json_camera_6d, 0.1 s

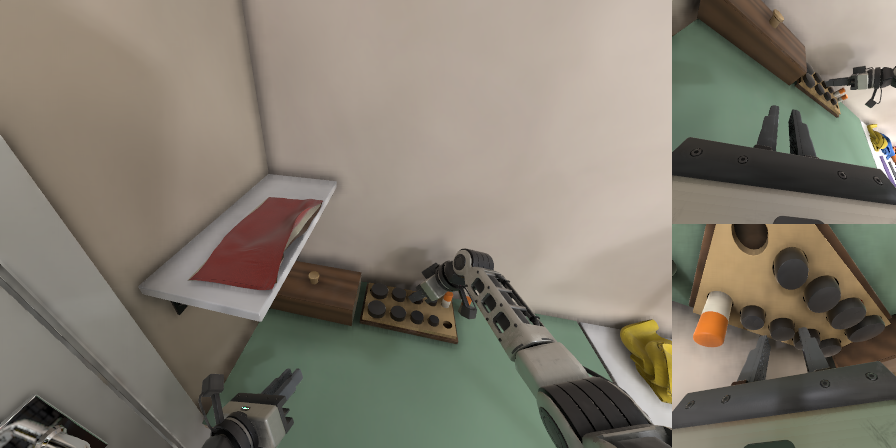R 231 193 713, -28 51 81, -80 34 -49, 39. L -86 295 495, 45 -15 88, 84 -27 -47, 15. Base. Head 0 34. Camera 615, 0 -83 -56
{"right": {"position": [0.231, 0.193, 0.713], "rotation": [0.526, 0.789, -0.317, -0.803, 0.338, -0.490], "gripper": 0.039}, "left": {"position": [-0.086, 0.295, 0.495], "rotation": [-0.306, -0.952, -0.006, 0.840, -0.267, -0.473], "gripper": 0.015}, "base": [0.000, 0.000, 0.000], "head": [0.001, 0.599]}

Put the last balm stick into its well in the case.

{"right": {"position": [0.232, 0.175, 0.700], "rotation": [0.525, 0.789, -0.319, -0.804, 0.337, -0.490], "gripper": 0.039}, "left": {"position": [-0.086, 0.295, 0.495], "rotation": [-0.305, -0.952, -0.004, 0.840, -0.267, -0.472], "gripper": 0.015}, "base": [0.000, 0.000, 0.000], "head": [0.003, 0.598]}
